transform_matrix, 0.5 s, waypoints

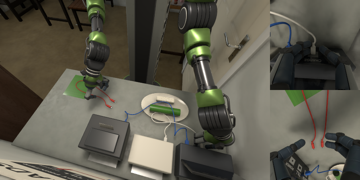R 442 -55 63, 0 0 -100, -98 18 0, 46, tips 0 -32 130, 12 31 131, -12 31 131. L 488 489 45, 9 -2 -100, -10 99 -3, 21, tips 0 20 145, 12 -18 146, -12 -19 146. Base. Camera 701 259 635, -51 -21 -83, -39 92 0
right matrix: -0.184 -0.983 -0.003 0.442 -0.983 0.184 -0.002 -0.055 0.003 0.002 -1.000 0.063; gripper: 0.046; thumb: 0.000 -0.032 0.130; index: 0.012 0.031 0.131; middle: -0.012 0.031 0.131
left matrix: -0.990 -0.105 0.091 0.488 -0.107 0.994 -0.019 0.489 -0.088 -0.029 -0.996 0.045; gripper: 0.021; thumb: 0.000 0.020 0.145; index: 0.012 -0.018 0.146; middle: -0.012 -0.019 0.146
base: 0.000 0.000 0.000

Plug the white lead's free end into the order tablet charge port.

right matrix: -0.184 -0.983 -0.002 0.442 -0.983 0.184 -0.002 -0.055 0.003 0.002 -1.000 0.063
left matrix: -0.976 -0.194 0.095 0.486 -0.193 0.981 0.019 0.485 -0.097 0.000 -0.995 0.046; gripper: 0.023; index: 0.012 -0.019 0.146; middle: -0.012 -0.020 0.147
